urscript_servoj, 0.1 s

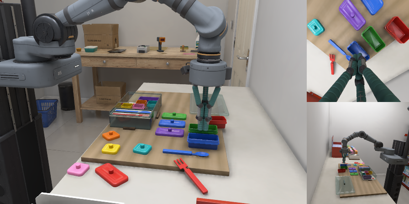R joints 30 -27 57 68 -18 65 -21, 663 -106 87, -1 0 -100, 0 100 0, 2. Torso joints 861. Base. Camera 644 -830 409, -17 93 -33, 98 18 0
servoj([0.5254, -0.4654, 0.9921, 1.1862, -0.3058, 1.1416, -0.3714])
rq_move(251)
set_torso([0.861])
set_base([0.000, 0.000, 0.0000])

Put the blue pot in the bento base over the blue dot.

servoj([0.5234, -0.4633, 1.0025, 1.1796, -0.3042, 1.1372, -0.3743])
rq_move(255)
